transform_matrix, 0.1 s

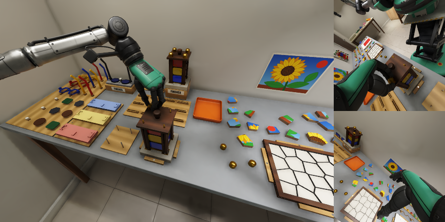R 408 -364 418, 1 0 -100, 100 -1 1, 96, tips 15 -12 123, 21 106 124, 4 106 125, -13 107 122, -28 104 102. L 484 122 178, 1 0 -100, 46 89 0, 13, tips 15 -32 124, 23 -61 125, 6 -60 125, -10 -43 56, -22 -42 51. Base. Head 9 33. Camera 162 13 460, 72 13 -68, 15 -99 -3
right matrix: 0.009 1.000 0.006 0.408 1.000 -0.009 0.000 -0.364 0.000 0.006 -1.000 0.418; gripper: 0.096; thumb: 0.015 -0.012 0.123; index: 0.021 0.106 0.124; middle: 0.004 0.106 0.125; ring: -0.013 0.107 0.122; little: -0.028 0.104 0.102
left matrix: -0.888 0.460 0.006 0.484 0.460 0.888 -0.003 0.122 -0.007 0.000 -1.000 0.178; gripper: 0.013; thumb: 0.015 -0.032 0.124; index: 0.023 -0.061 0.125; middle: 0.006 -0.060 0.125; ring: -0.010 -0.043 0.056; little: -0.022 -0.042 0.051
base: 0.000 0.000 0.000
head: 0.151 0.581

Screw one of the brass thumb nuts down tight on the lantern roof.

right matrix: 0.009 1.000 0.006 0.408 1.000 -0.009 0.001 -0.364 0.001 0.006 -1.000 0.418
left matrix: -0.517 0.856 0.004 0.484 0.856 0.517 -0.005 0.121 -0.006 0.000 -1.000 0.178; gripper: 0.000; thumb: 0.016 -0.051 0.118; index: 0.022 -0.049 0.121; middle: 0.006 -0.052 0.122; ring: -0.010 -0.044 0.056; little: -0.021 -0.042 0.051
